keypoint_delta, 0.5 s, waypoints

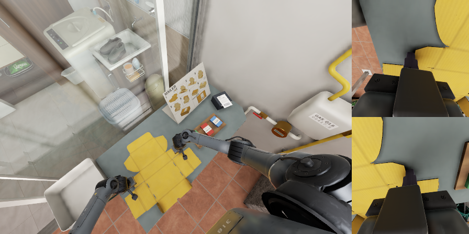R 19 1002 237, 0 100 0, 80 0 60, 0. L -287 1002 6, 0 100 0, 80 0 60, 0. Base. Camera 1895, 0 89 45, 100 0 0

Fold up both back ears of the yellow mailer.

R489472491499501501499501501 L511472508502501502495501497
